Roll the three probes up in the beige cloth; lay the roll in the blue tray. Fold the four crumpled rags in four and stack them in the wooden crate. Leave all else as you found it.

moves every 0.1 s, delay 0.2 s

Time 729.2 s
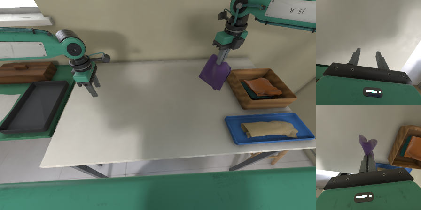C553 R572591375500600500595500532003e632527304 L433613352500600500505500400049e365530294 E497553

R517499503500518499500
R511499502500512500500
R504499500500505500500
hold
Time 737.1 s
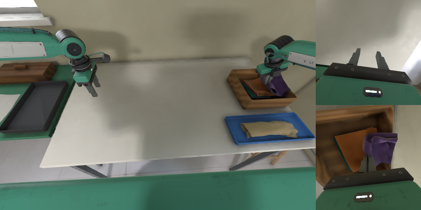C553 R646628380536593502593464504003e647550292 L433613352500600500505500400049e364530294 E497553

R483505498500500505500
R485504498500500505500
R490502498500500504500
hold
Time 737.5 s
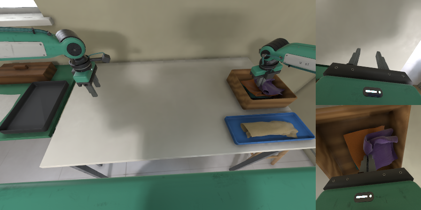C553 R639631380530595502595470505003e647551293 L433613352500600500505500400049e364530294 E497553

hold
R500499499
hold
hold
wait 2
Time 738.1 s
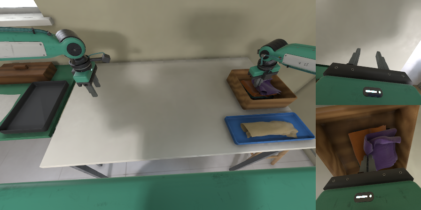C553 R638631379528596502596472505003e647551292 L433613352500600500505500400049e364530294 E497553

hold
R496498499500500502510
R492498499500500503527
R490498498500500504500e497497505
R489498498499500504504e497497504
R489496498499500505500
R489494498500500505500
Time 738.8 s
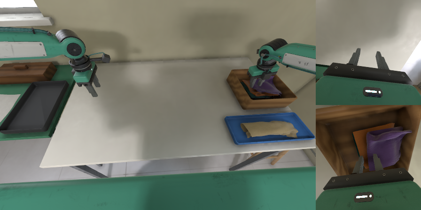C553 R634631379523597501597477505034e647550293 L433613352500600500505500400049e364530294 E497553

R490490498500500506500
R491485499500500508500
R493478499500500509500
R498472499499500509497
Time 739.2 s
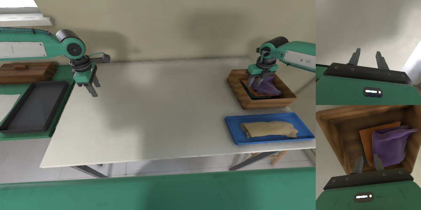C553 R631628379515599501599485505034e648550291 L433613352500600500505500400049e364530294 E497553

R508469500499500508500
R516471500500500507500
R513482499
R505493499
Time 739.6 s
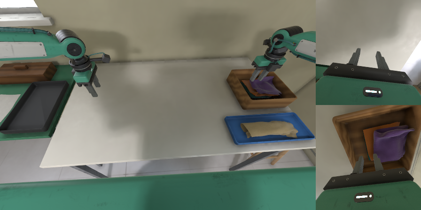C553 R633616379501600500600499505031e650549288 L433613352500600500505500400049e365530294 E497553

hold
hold
hold
hold
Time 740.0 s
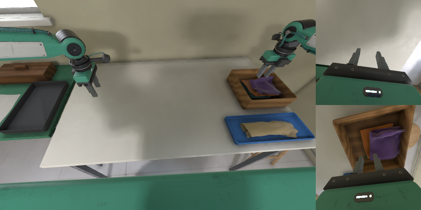C553 R634614379500600500600500505031e650549288 L433613352500600500505500400049e364530294 E497553

R512506503500500500507
R525513507500500501514
R532517509
R530517508
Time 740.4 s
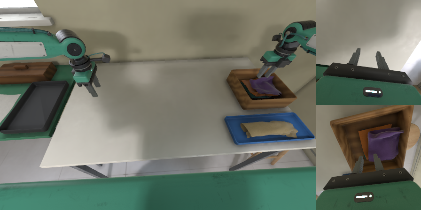C553 R641618381499600500600501505045e649550289 L433613352500600500505500400049e365530294 E497553

R522516505
R514515502e495503508
R510515501
R509514502
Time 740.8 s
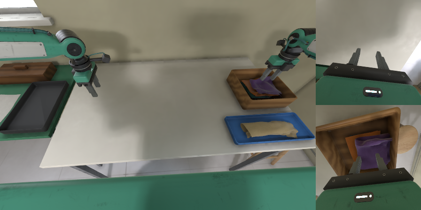C553 R650626384499600500600501505045e648552291 L433613352500600500505500400049e364530294 E497553

R505512505
R501507509
R498504511
R498504511
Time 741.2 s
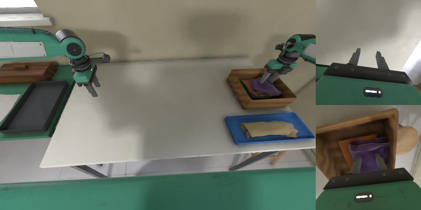C553 R652630386499600500600501505045e645554295 L433613352500600500505500400049e364530294 E497553

R499505510
R499506509
R499506509
R498507508
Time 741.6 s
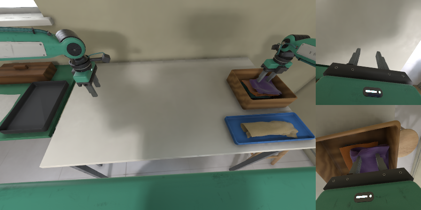C553 R652633391500600500600500505045e642556300 L433613352500600500505500400049e364530294 E497553

R499506505
R499506503
R500507502
R499507502
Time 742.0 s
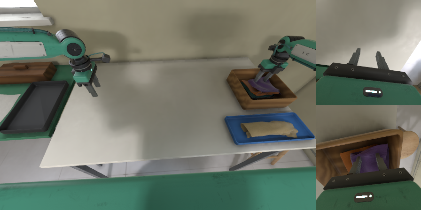C553 R652636394500600500600500505045e639558304 L433613352500600500505500400049e364530294 E497553

hold
hold
hold
hold
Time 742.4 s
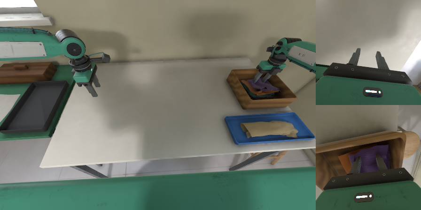C553 R652638395500600500600500505045e638560305 L433613352500600500505500400049e364530294 E497553

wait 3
R500494499
R500487499
R499484499
R498480498
R495468495
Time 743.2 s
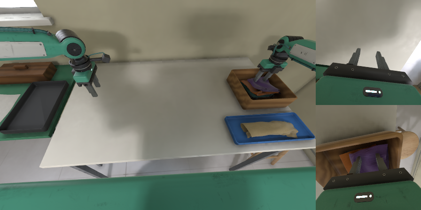C553 R652633395500600500600500505045e638558304 L433613352500600500505500400049e364530294 E497553

R491455490500501500505
R485459482
R479471477500500500505
R476479474
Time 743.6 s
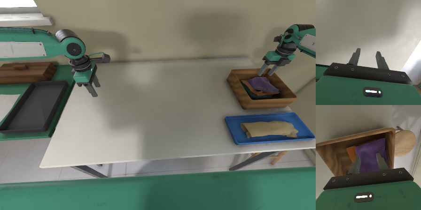C553 R648619391500600501600500504050e643551298 L433613352500600500505500400049e364530294 E497553

R475479474499500500506e511489482
R475479474
R476480476500500500500
R485487484
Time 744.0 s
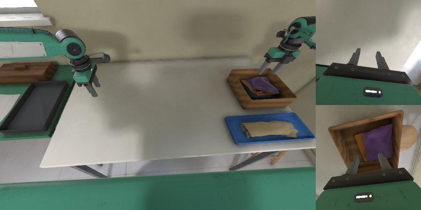C553 R638611381500600500600500504060e649547288 L433613352500600500505500400049e364530294 E497553

hold
hold
R499500500
hold
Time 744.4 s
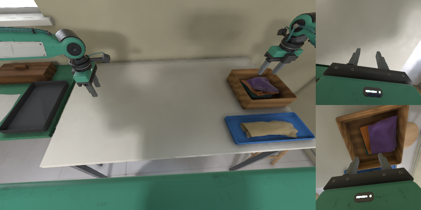C553 R634608377500600500600500504060e651546285 L433613352500600500505500400049e364530294 E497553

hold
R482495491500500500507 L499496495500500500510
R464492485500500500514 L500494492500500500518
R456489481 L500492490
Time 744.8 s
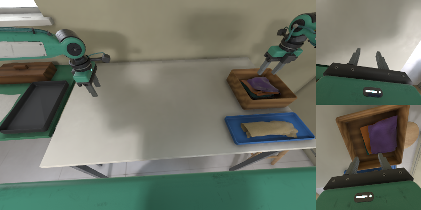C553 R629607375500600500600500505074e651546284 L433612351500600500505500400065e364530293 E497553

R456489481500500500507 L499492490501500500509
R457490481e498493502 L500493491
R457491482500500500507 L500494491500500500508
R457491482 L500493491
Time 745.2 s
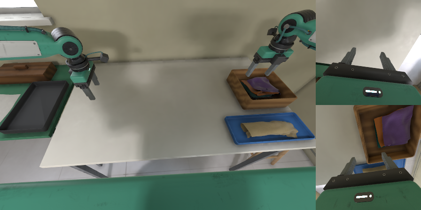C553 R613604369500600500600499505081e652545283 L433610348500600501505501400076e363529291 E497553

R456491481499500501507 L500492491500500500509
R456490481 L500492491
R457491481500500500507e491491512 L500493490500500500509e500495497
R457491481e490488513 L500493490
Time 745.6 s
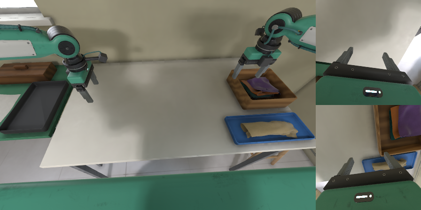C553 R595600361500600500600500504095e650543286 L433607345500600501505501400093e361528289 E497553

R457490482500500500508 L500492491500500500508
R457491482 L500493491
R460492483 L501494491
R475494488 L500496494
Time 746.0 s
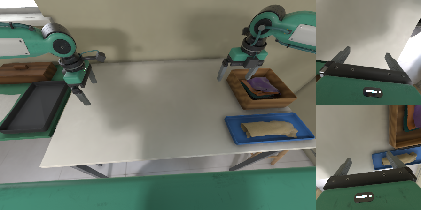C553 R575596353501600500600499504110e646538292 L434604341500600501505501400110e360526287 E497553

R491497495
hold
L501499499
hold
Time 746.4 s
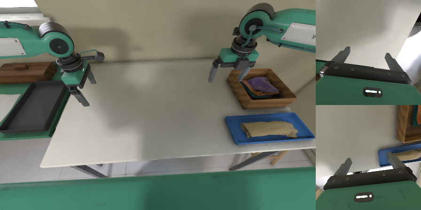C553 R570595351501600500600499504110e644537294 L434603340500600501505501400110e360526286 E497553

hold
L499499499
R501500499
L499499499
hold
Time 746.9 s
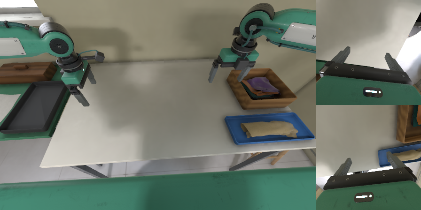C553 R571596351500600500600500504110e644537294 L434603340500600500505500400110e360526286 E497553

hold
hold
hold
hold
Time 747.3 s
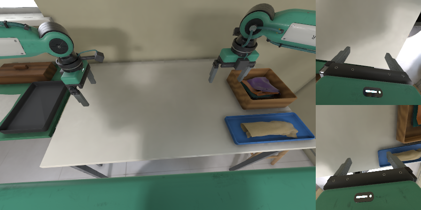C553 R571596351500600500600500504110e644537294 L434603340500600500505500400110e360526286 E497553

hold
hold
hold
hold
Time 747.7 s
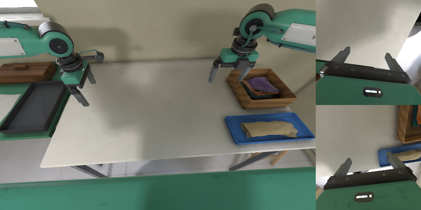C553 R571596351500600500600500504110e644537294 L434603340500600500505500400110e360526286 E497553

done
